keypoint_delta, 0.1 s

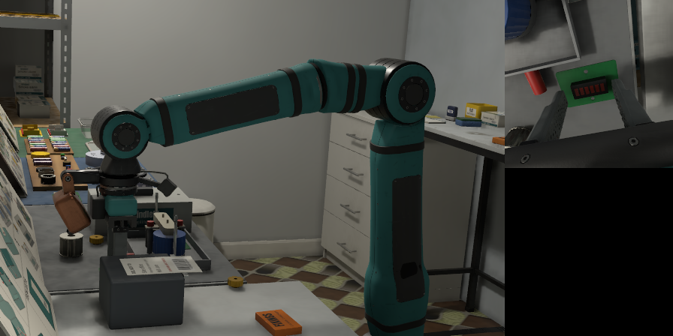R -210 437 1274, 0 100 0, 32 0 -95, 56. Base. Camera 465, 1 20 98, 100 -6 0

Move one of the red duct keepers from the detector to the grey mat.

R503444504 B500500500
